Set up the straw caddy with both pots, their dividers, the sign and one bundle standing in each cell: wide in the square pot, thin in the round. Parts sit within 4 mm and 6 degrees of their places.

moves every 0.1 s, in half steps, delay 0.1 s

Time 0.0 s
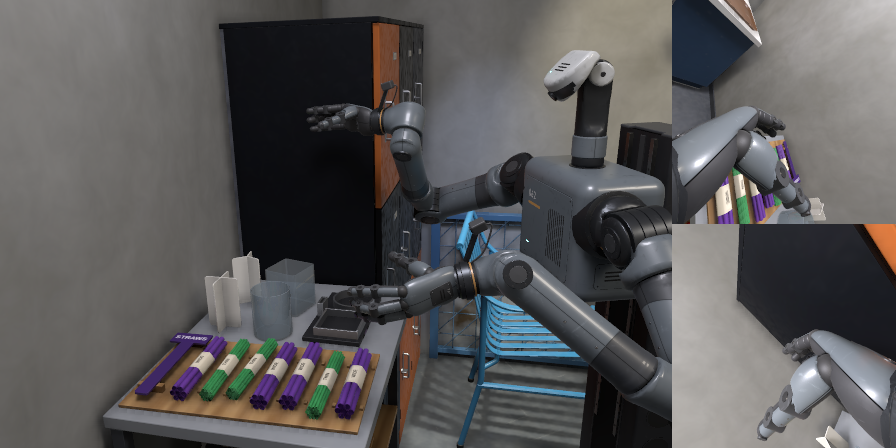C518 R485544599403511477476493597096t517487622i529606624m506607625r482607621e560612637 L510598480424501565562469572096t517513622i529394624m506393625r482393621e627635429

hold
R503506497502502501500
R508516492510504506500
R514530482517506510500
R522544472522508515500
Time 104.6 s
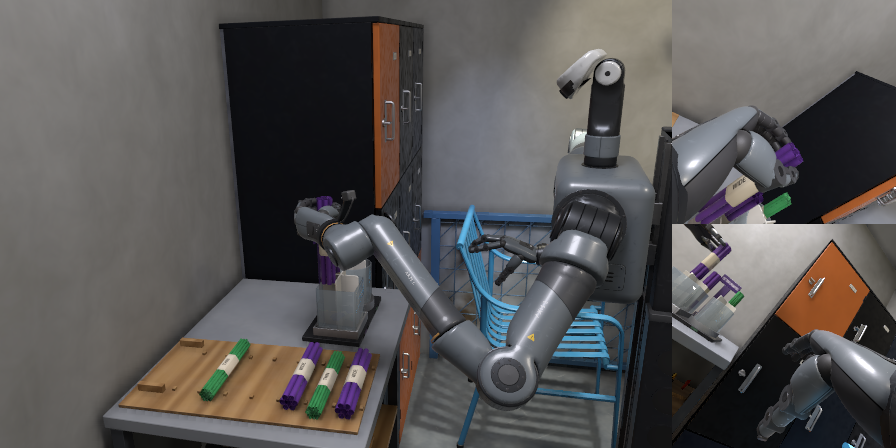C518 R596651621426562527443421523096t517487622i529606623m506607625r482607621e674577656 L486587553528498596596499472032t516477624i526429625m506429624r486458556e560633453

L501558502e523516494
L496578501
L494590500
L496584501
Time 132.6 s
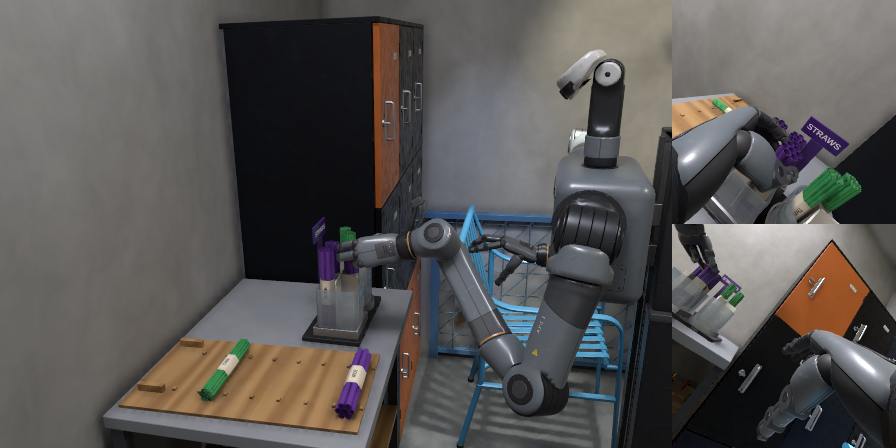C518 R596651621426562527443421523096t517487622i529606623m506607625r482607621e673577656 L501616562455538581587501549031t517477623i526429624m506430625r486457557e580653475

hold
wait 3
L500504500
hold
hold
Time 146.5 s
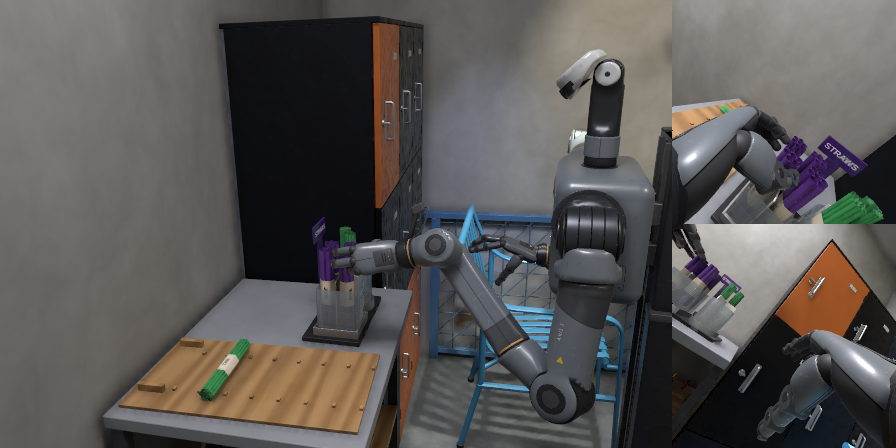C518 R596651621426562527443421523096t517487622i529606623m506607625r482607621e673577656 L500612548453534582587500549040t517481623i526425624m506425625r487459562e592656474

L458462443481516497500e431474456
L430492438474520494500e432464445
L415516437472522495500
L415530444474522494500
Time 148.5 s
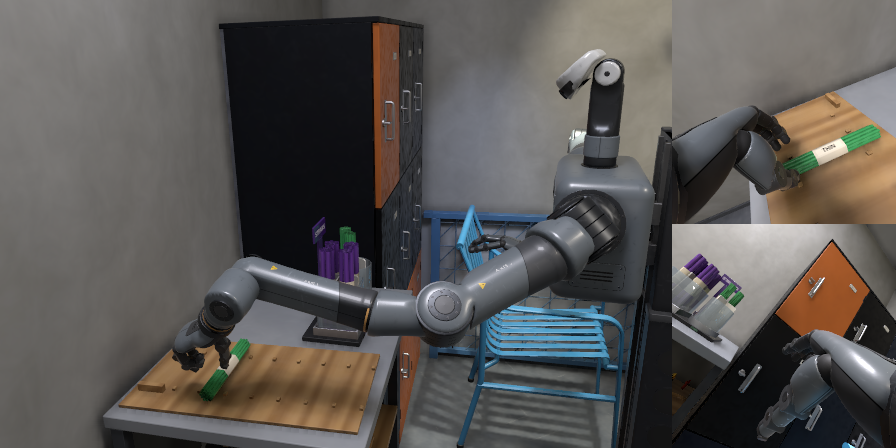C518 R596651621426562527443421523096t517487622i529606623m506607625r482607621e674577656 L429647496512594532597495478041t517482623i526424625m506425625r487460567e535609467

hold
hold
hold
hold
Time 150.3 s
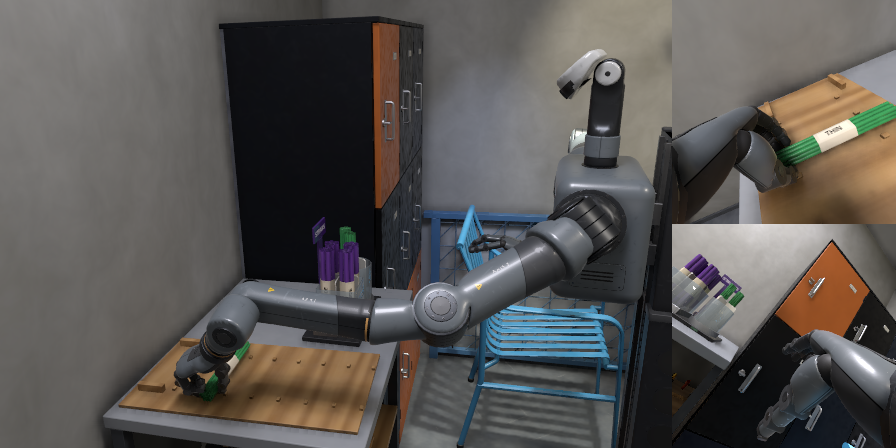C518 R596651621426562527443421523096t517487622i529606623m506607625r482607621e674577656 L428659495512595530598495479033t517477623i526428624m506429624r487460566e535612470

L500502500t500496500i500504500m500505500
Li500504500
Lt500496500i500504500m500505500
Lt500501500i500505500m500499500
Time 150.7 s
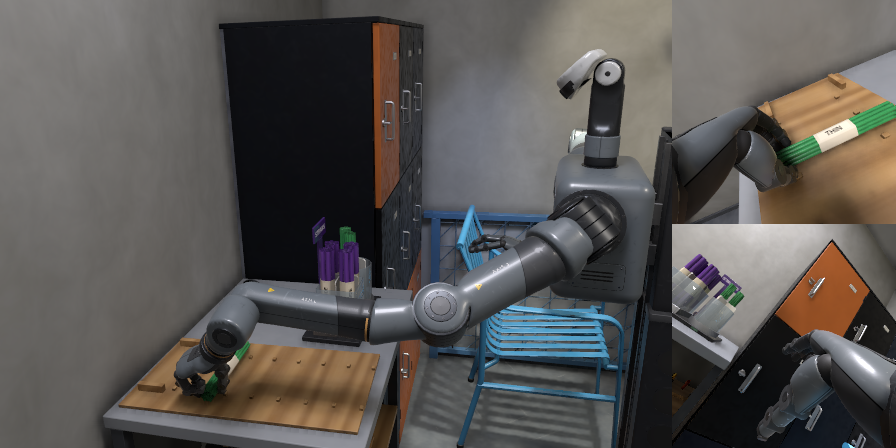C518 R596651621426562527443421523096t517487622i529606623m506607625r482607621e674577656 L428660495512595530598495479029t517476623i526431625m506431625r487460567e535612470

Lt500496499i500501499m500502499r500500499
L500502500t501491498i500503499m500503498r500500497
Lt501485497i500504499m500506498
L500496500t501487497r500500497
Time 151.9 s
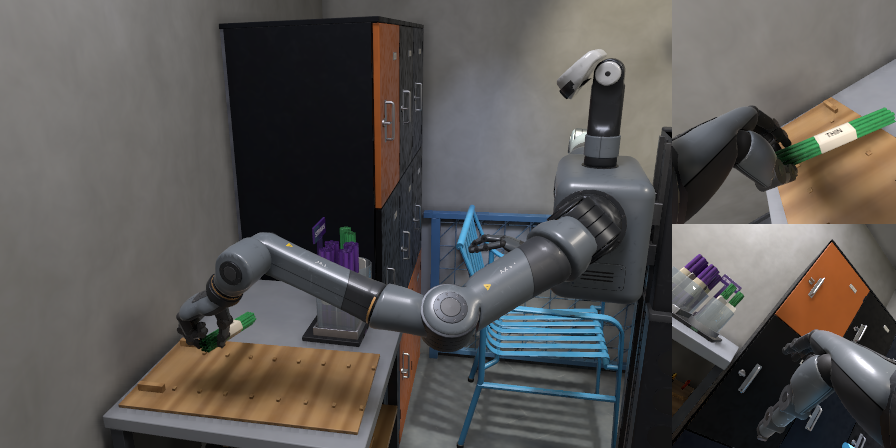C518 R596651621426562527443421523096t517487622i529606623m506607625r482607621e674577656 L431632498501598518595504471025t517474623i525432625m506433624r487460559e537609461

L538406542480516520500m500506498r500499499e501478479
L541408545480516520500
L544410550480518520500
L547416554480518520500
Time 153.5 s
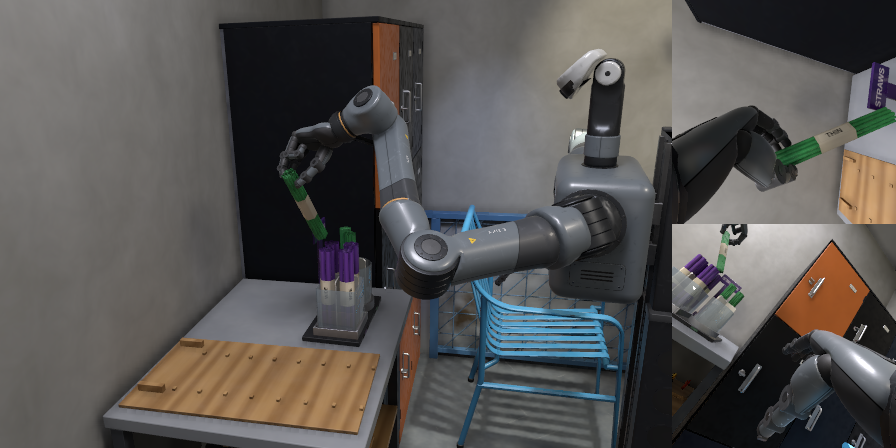C518 R596651621426562527443421523096t517487622i529606623m506607625r482607621e674577656 L473566547441577475560520422025t517474623i525432625m506433624r487458557e529588470

L567454573482516519500e488456549
L569458575480518520500
L569462575480516520500
L570468577481516522500
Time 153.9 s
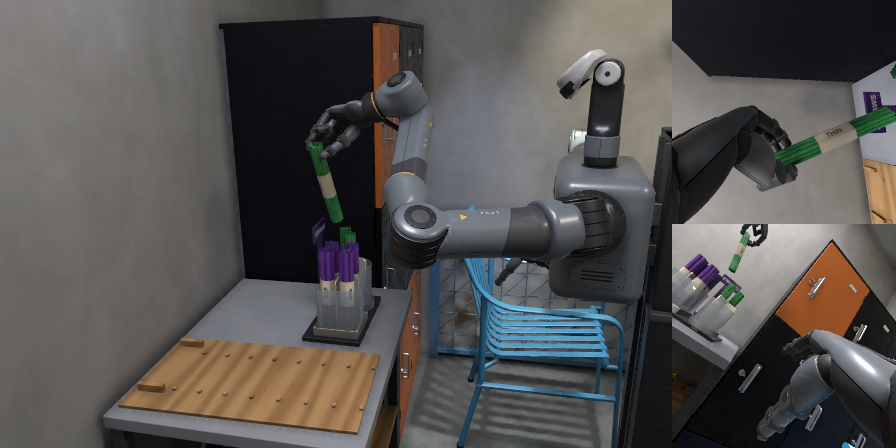C518 R596651621426562527443421523096t517487622i529606623m506607625r482607621e674577656 L487555562428563473547516413025t517474623i525432625m506433624r487458557e527578481

L570476579481516522500
L570488579480516520500
L570510577480516520500
L564534570482516519500
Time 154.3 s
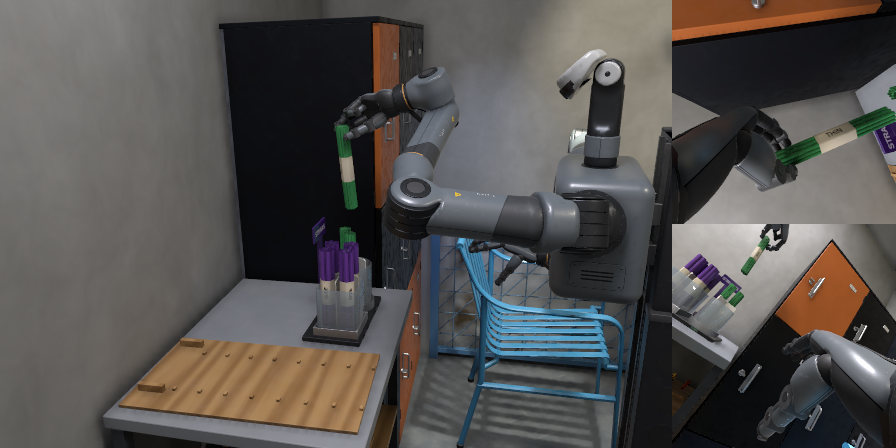C518 R596651621426562527443421523096t517487622i529606623m506607625r482607621e674577656 L502549579416547474534509407025t517474623i525432625m506433624r487458557e527571495

L549564551486514516500
L529588532488510511500e497526505
L507600513493506506500
L494598502497502503500
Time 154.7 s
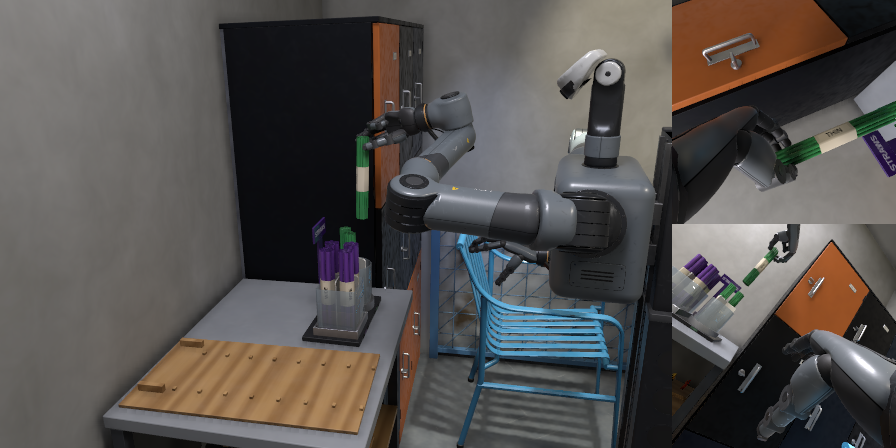C518 R596651621426562527443421523096t517487622i529606623m506607625r482607621e674577656 L513561591409533477525502403025t517474623i525432625m506433624r487458557e528573502

L489584499
L491566498
L496538499
hold
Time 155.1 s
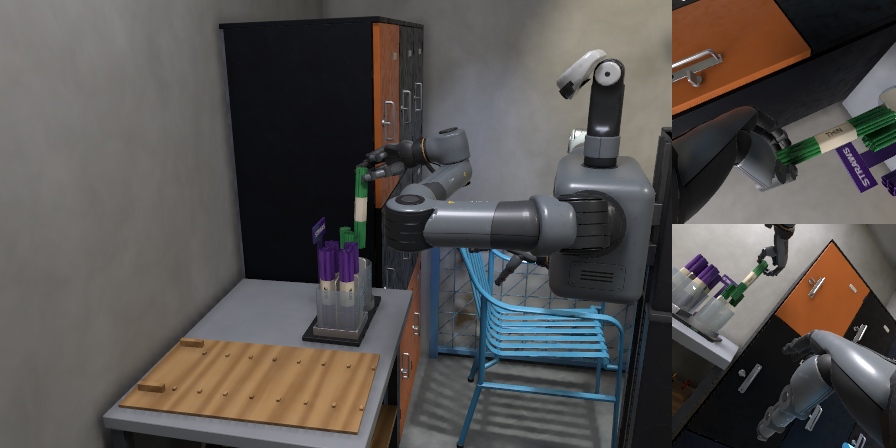C518 R596651621426562527443421523096t517487622i529606623m506607625r482607621e673577656 L511579591408532478524500403025t517474623i525432625m506433624r487458557e527581499

hold
hold
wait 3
L502498499
hold
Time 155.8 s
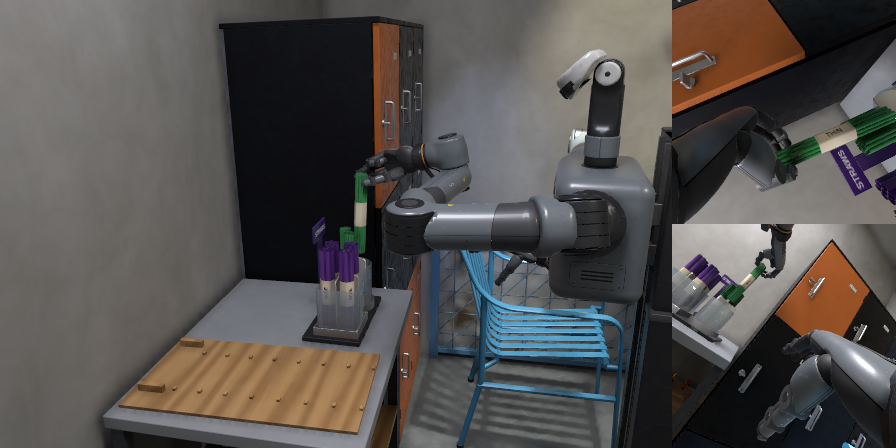C518 R596651621426562527443421523096t517487622i529606623m506607625r482607621e673577656 L511581591408532478524500403025t517474623i525432625m506433624r487458557e527582499

L500498500
hold
hold
L499502498501500498500
L499504498503500495500
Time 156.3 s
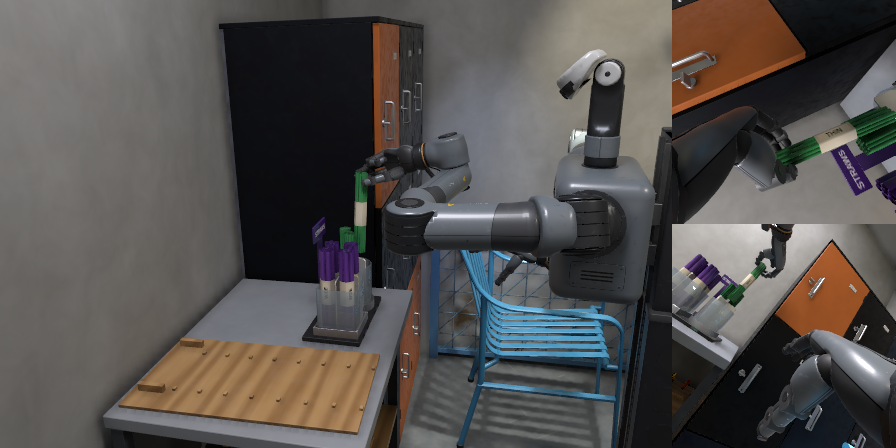C518 R596651621426562527443421523096t517487622i529606623m506607625r482607621e673577656 L511581591408532478524501403025t517474623i525432625m506433624r487458557e527582499

L499506498504500493500
L498506499504500493500
L498512501
L500520500
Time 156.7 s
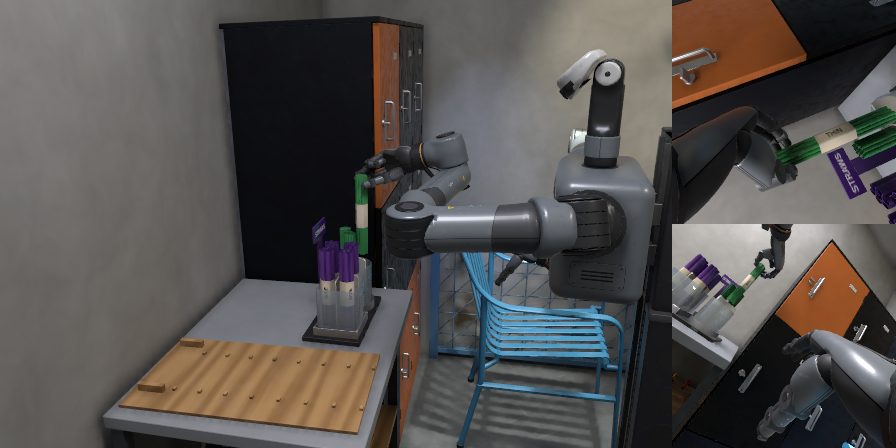C518 R596651621426562527443421523096t517487622i529606623m506607625r482607621e673577656 L511582591410537479524502403025t517474623i525432625m506433624r487458557e527583498

L498528499
L495532497e499508490
L496544499
L498558501
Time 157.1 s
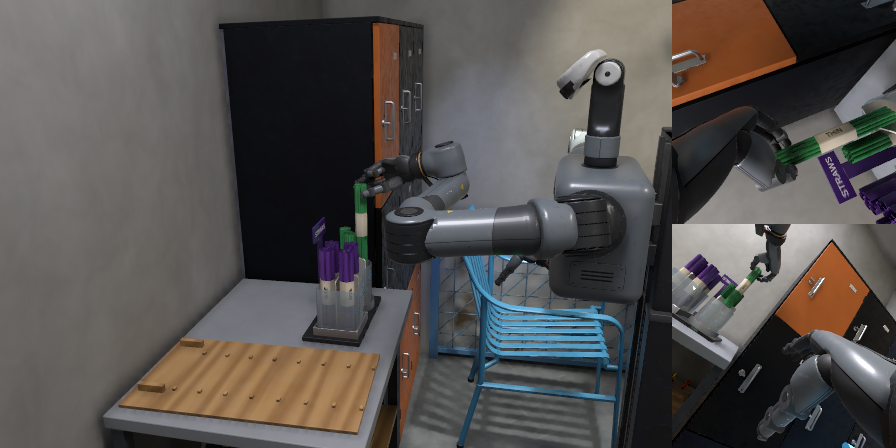C518 R596651621426562527443421523096t517487622i529606623m506607625r482607621e673577656 L510588591410537479524502403025t517474623i525432625m506433624r487458557e527585497

L500578500
L500590500
L500586500
L500572500e505528495
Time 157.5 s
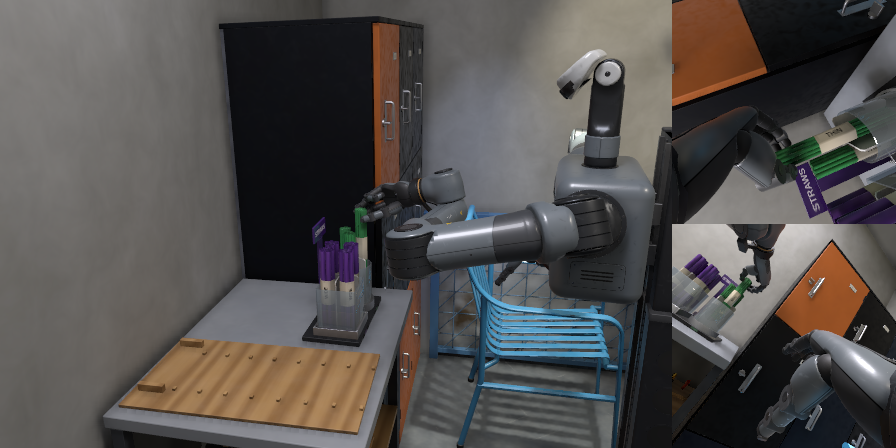C518 R596651621426562527443421523096t517487622i529606623m506607625r482607621e673577656 L510606591410537478524502403025t517474623i525432625m506433624r487458557e527593495

L500550500e503516497
L502530499e501508498
L502512499
L500504500
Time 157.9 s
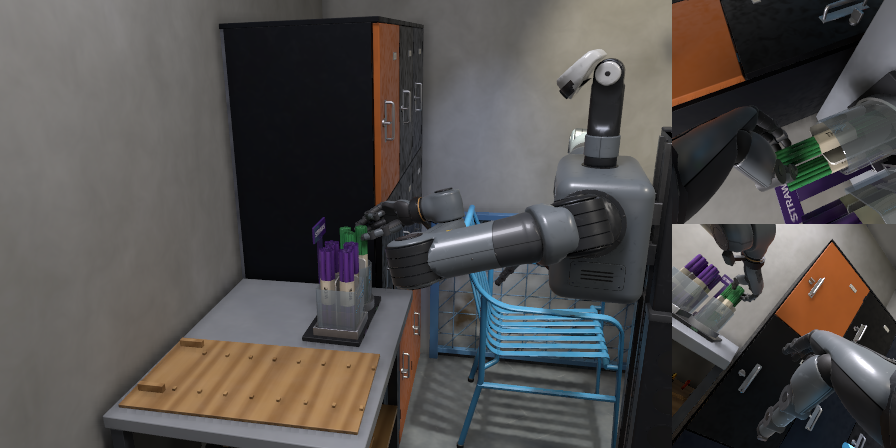C518 R596651621426562527443421523096t517487622i529606623m506607625r482607621e674577656 L510615591409537479524502403025t517474623i525432625m506433624r487458557e528597495

Lt502488498i499507498m500505499r500499500
hold
hold
L500500500499500498500
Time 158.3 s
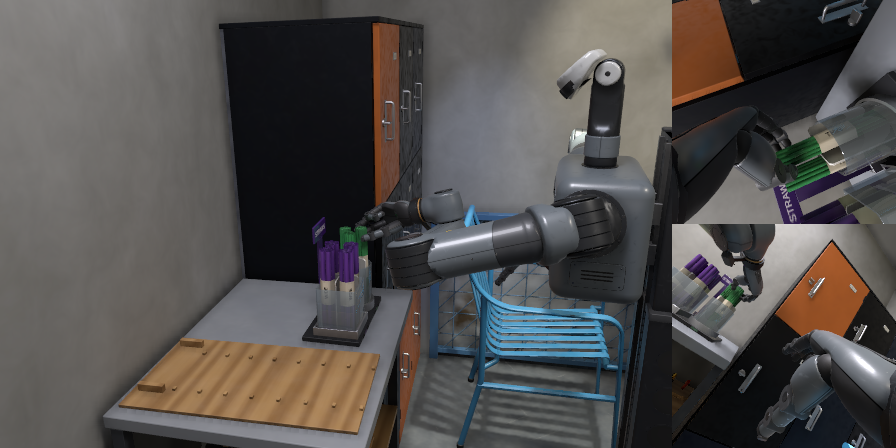C518 R596651621426562527443421523096t517487622i529606623m506607625r482607621e674577656 L510615591410537479524502403025t517474624i525432624m506433624r486457557e528597495

L499504502
L499506502
hold
L500502500
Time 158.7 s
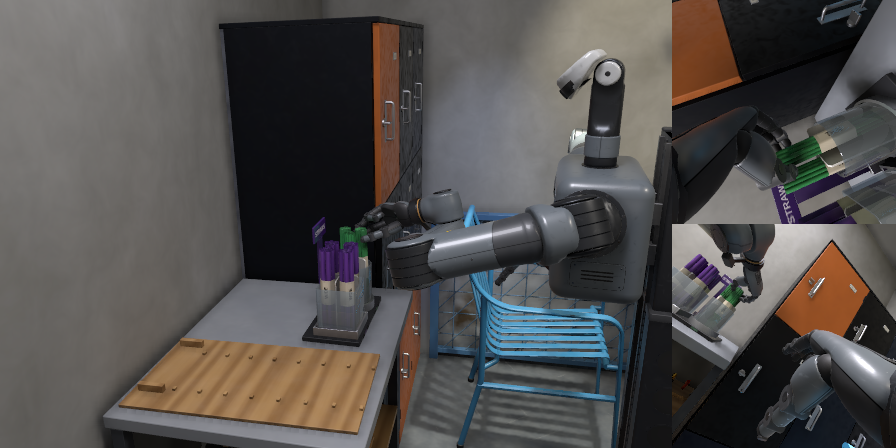C518 R596651621426562527443421523096t517487622i529606623m506607625r482607621e674577656 L510616592410537478524502403025t517474624i525432624m506433624r486457557e528597495

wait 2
L500504500t501494498i500503499m500503499
Lt501500500i500500501m500501500
Lt500501500i500499500m500499500
Lt500501500i500498500m500498500
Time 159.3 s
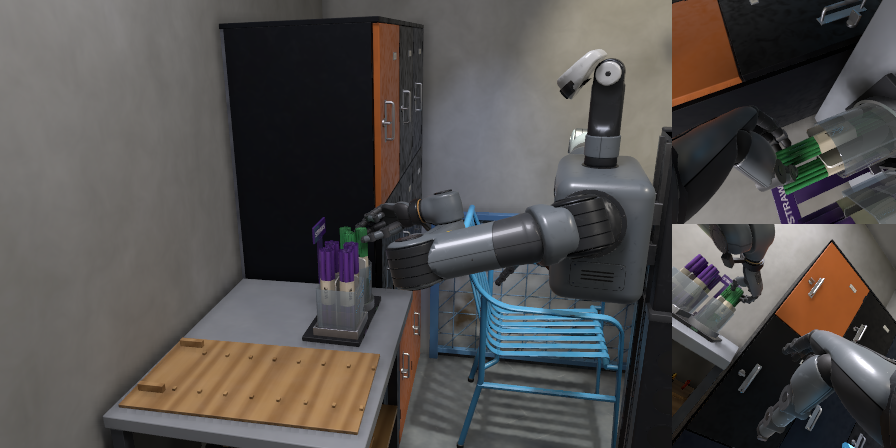C518 R596651621426562527443421523096t517487622i529606623m506607625r482607621e674577656 L510616592410537479524502403027t517476624i525431625m506433625r486457557e528598495

Lt500502500i500498500m500497500
Lt500503500i500497500m500497500
Lt500503500i500497500m500497500
L500496500i500499500r500501504
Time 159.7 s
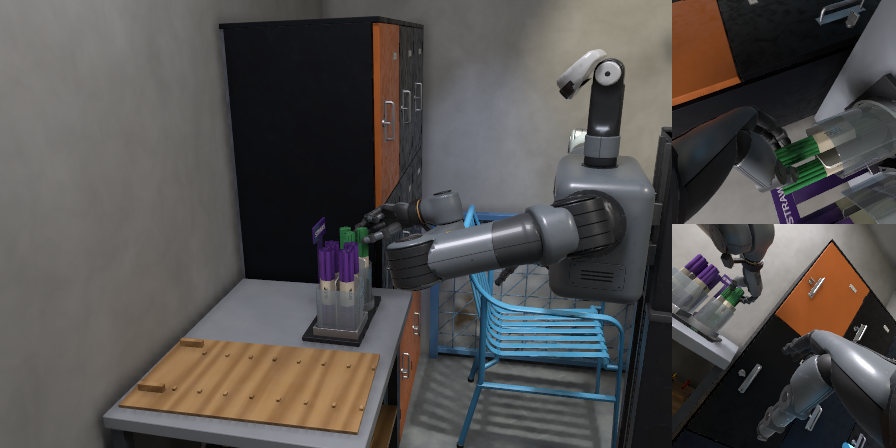C518 R596651621426562527443421523096t517487622i529606623m506607625r482607621e674577656 L510617592410538478524501403033t517478624i526429625m506429625r486457557e528598495

L504482501r500501505
L511466503m500499500r500501505
L515452502i500499500r500501505
L513450503i500499500r500501505
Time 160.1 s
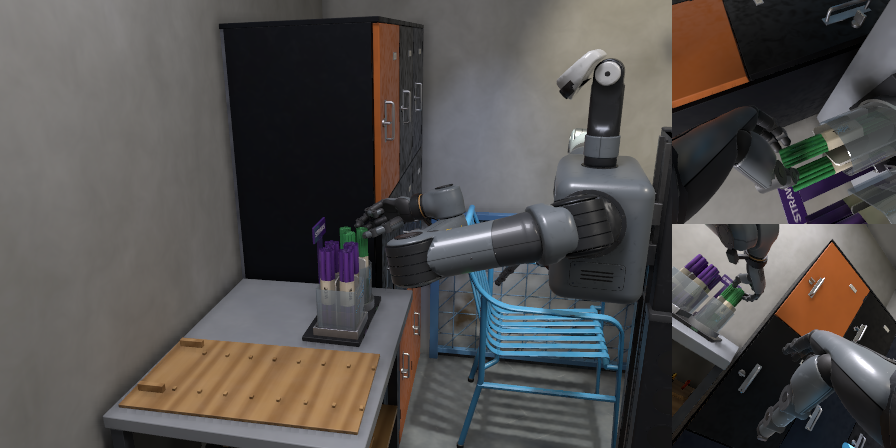C518 R596651621426562527443421523096t517487622i529606623m506607625r482607621e674577656 L511612592410538478524502403035t517479624i526428625m506428625r487459562e528597496

L507468502r500501504
L500488500
hold
hold
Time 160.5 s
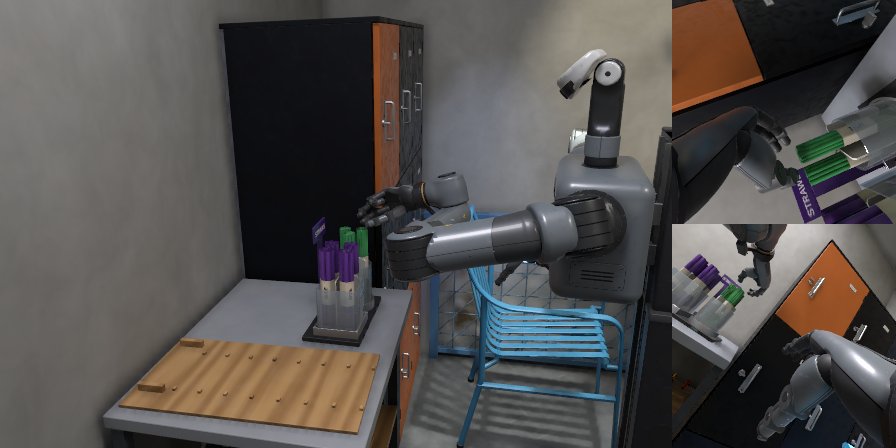C518 R596651621426562527443421523096t517487622i529606623m506607625r482607621e674577656 L512606592410538478524501403036t517479624i526427625m506427625r487460566e528594497

L507484488506504498500t500502500i500498500m500497500
L516468475512506497500t500508500i501492500m500492500
L523464461519510495500t500513500i501487500m500487500e496494445
L528466449525512493500t500514500i501486500m500486500e500500430
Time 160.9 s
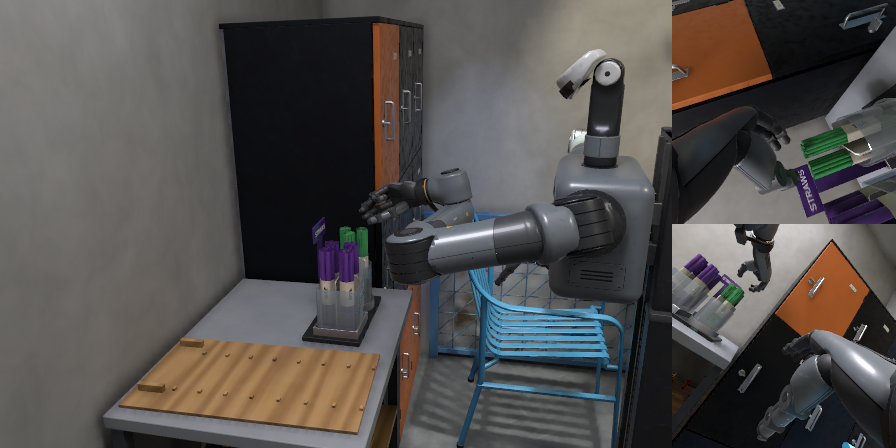C518 R596651621426562527443421523096t517487622i529606623m506607625r482607621e674577656 L514602589410540484521507402045t517484624i526423625m506422625r487460566e527594493

L537464437526508489500
L541464429523504486500
L538470438514498484500
L533476454505494486500e512548497
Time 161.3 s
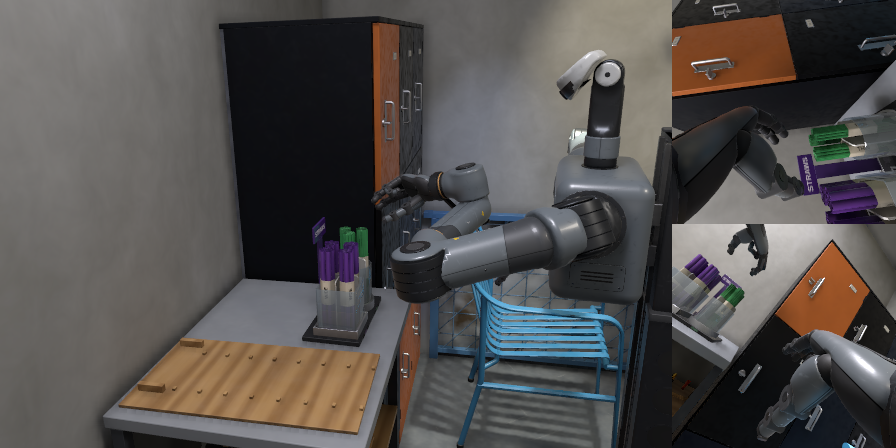C518 R596651621426562527443421523096t517487622i529606623m506607625r482607621e673577656 L522595576413549497516523404068t516495624i527411625m506411625r487460566e528595478

L530478463501490489500e537636554
L524486465499488488500e556660580
L516494467497486488500e550608572
L515498471496486491500e536562559
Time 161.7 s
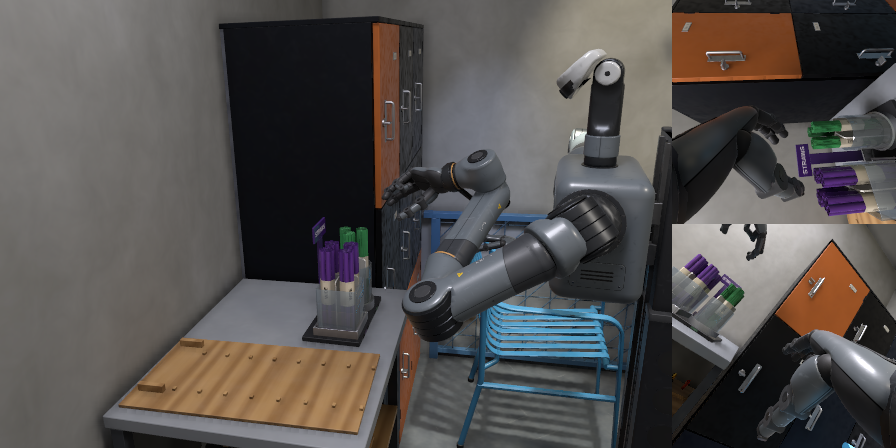C518 R596651621426562527443421523096t517487622i529606623m506607625r482607621e674577656 L528592567419558492525522406068t516496624i527411625m506411625r487460566e535617484

L517496479497488495500e561574581
L515504479496488493500e604602605
L512522482494486491500e616592589
L509528487494486493500e583554549
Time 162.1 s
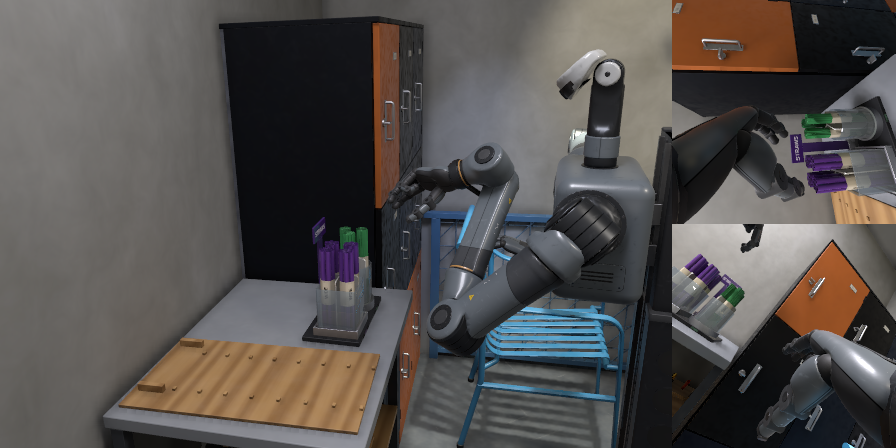C518 R596651621426562527443421523096t517487622i529606623m506607625r482607621e673577656 L531593562424563484534518408068t516496624i527411625m506411625r487460566e550634501

L504518493497492497500e538520517
hold
hold
L501500502
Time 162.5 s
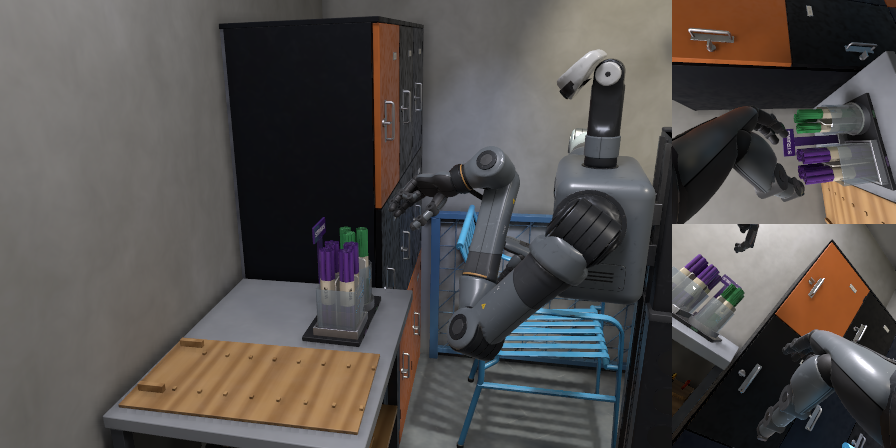C518 R596651621426562527443421523096t517487622i529606623m506607625r482607621e673577656 L532596560426564479539515409068t516496624i527411625m506410625r487460566e561642507

hold
hold
hold
hold
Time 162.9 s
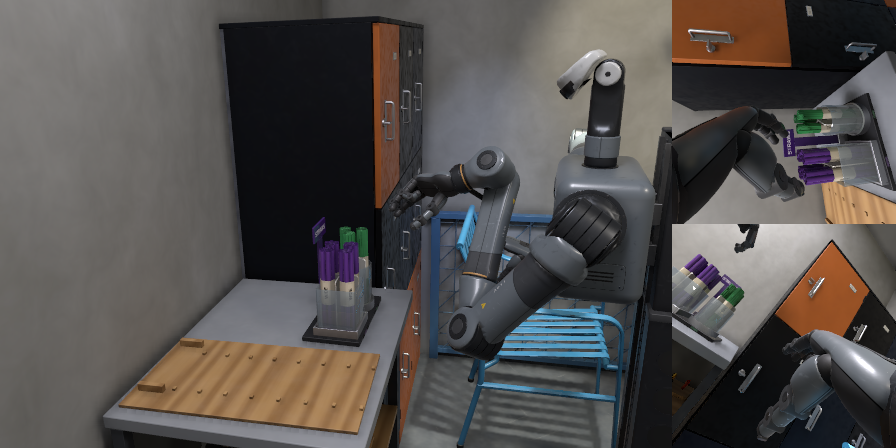C518 R596651621426562527443421523096t517487622i529606623m506607625r482607621e673577656 L532596560426564479539515409068t516496624i527411625m506410625r487460566e561642507

hold
hold
hold
hold
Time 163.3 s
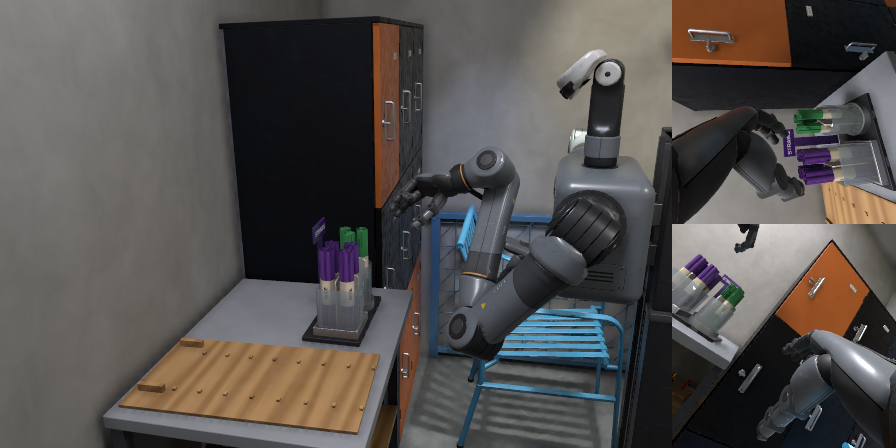C518 R596651621426562527443421523096t517487622i529606623m506607625r482607621e673577656 L532596560426564479539515409068t516496624i527411625m506410625r487460566e561642507

hold
hold
hold
hold
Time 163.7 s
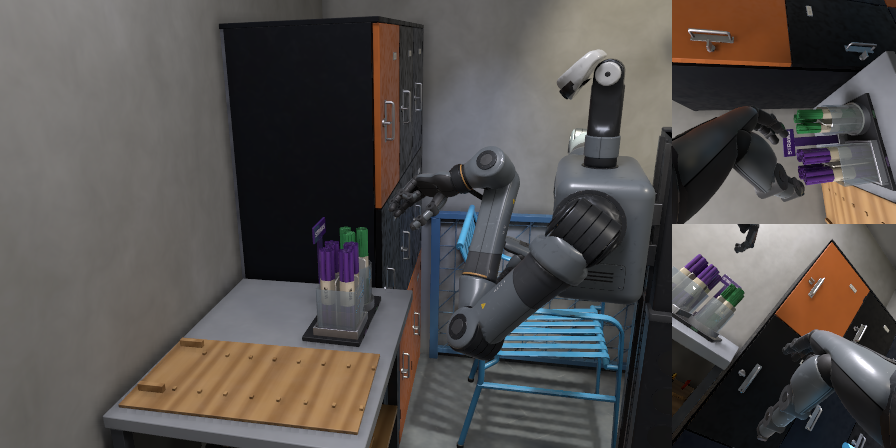C518 R596651621426562527443421523096t517487622i529606623m506607625r482607621e673577656 L532596560426564479539515409068t516496624i527411625m506410625r487460566e561642507

done
